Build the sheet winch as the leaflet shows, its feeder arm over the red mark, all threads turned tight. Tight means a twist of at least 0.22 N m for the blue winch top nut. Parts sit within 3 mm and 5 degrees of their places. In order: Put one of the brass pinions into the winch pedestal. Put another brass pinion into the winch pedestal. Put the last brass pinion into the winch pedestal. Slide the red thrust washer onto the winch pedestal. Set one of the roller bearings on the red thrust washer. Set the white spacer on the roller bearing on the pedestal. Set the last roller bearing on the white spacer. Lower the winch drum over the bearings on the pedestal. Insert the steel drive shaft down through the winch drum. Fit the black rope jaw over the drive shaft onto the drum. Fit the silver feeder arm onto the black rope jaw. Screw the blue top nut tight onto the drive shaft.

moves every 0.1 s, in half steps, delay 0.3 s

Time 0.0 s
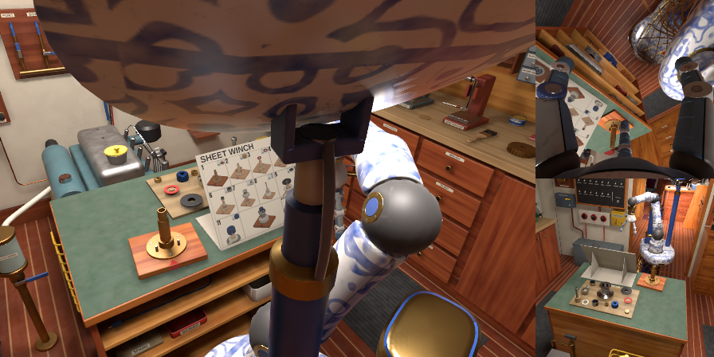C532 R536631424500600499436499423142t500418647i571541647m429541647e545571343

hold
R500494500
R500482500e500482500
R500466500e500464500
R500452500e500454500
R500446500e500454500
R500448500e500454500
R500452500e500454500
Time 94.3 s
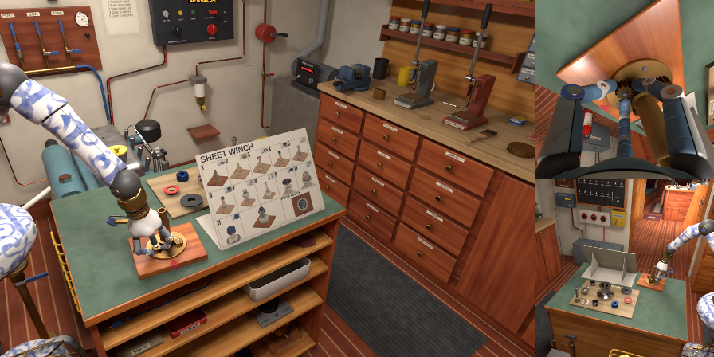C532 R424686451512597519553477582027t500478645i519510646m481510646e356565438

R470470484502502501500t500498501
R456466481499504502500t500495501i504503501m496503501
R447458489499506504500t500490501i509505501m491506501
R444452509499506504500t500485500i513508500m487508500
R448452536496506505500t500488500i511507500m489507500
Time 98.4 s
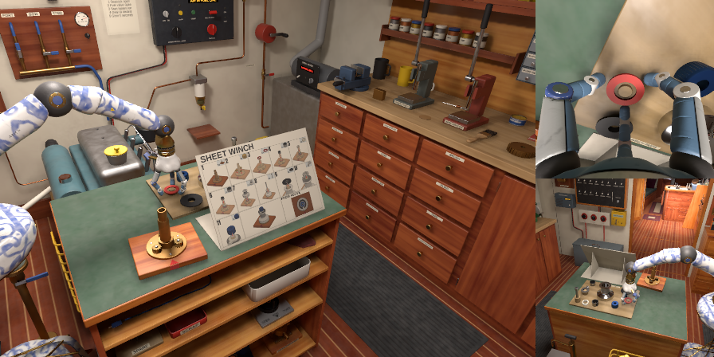C532 R416690534500600500580500560061t500462647i533519647m467519647e351590488

Rt500503498i493495497m507495497
Rt500505497i491494495m509494495
Rt500507497m509495496
Ri492496497m508497497
hold
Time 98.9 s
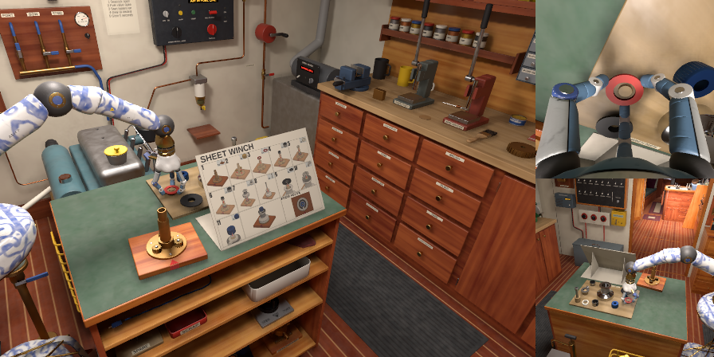C532 R416690534500600500580500560051t500466647i529516647m471516647e351590488

hold
R497492497
R496482494
R497468484
R500456473
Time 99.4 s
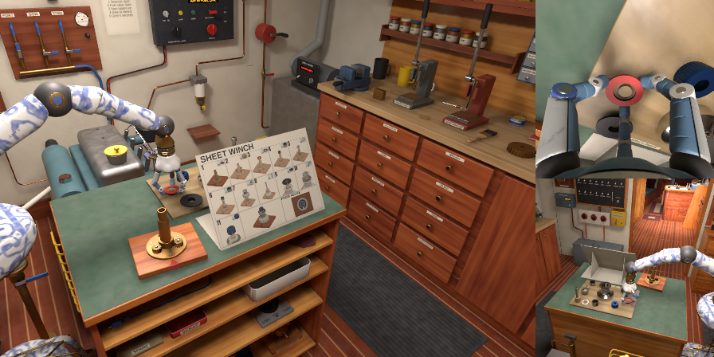C532 R416690534500600500580500560051t500467646i528517646m471517646e351590488

R505446451
R508442431
R512442418
R515442408e516496478
R515446404
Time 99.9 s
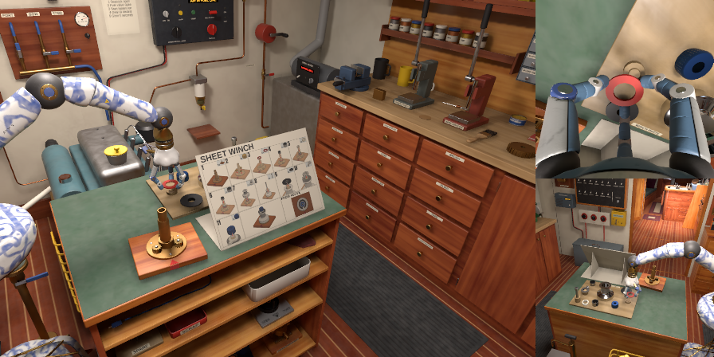C532 R417680527500600500580500560051t500467646i528517646m471517646e350583484

R513448401
R516452400
R516454400
R516458400
R514460397
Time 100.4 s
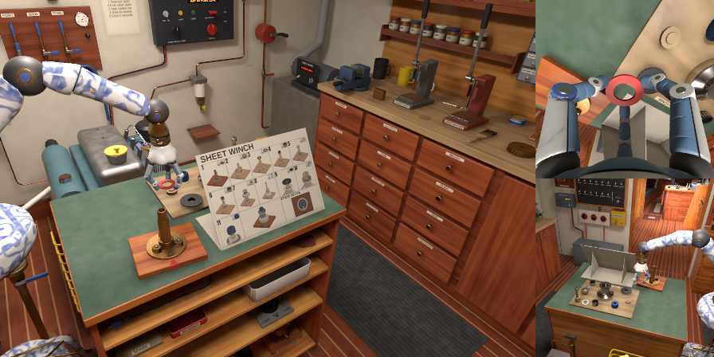C532 R421666504500600501580499560051t500467646i528517646m471517646e347570472

R515464396
R514466397i493494498m509496498
R515474404
R511484413
R511494428
